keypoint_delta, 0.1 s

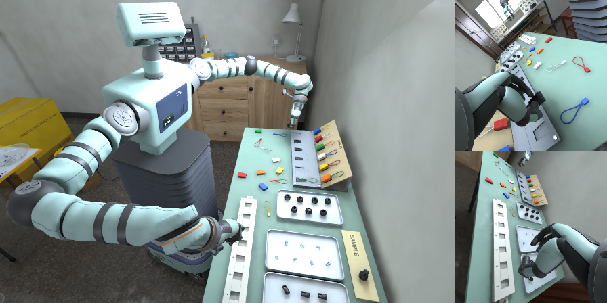R -32 525 300, 1 100 0, 82 -1 57, 15, tips 14 20 91, 14 59 91, 5 36 62. L 268 613 954, -15 99 0, 20 3 98, 5, tips 15 -25 90, 16 -49 92, 5 -36 57. Base. Camera 688, -4 62 79, 100 6 0

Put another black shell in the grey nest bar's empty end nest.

R500500500497500497504500503t500499500m500500500 L536514513494499499496500508t500497499i500503498m500500500 B500500500
